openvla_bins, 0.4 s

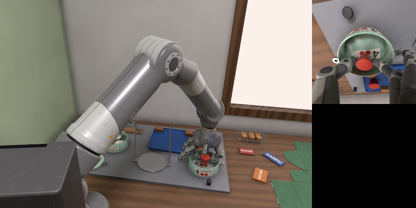R 220 241 1114, 5 79 62, -94 -17 29, 38, tips 0 -32 176, 30 105 171, 0 30 178, -30 105 171. Base. Camera 777, 1 -89 -45

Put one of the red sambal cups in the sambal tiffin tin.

128 133 131 128 128 128 69 128 123 129 128 128 128 128 134 129 128 128 128 128 128 128
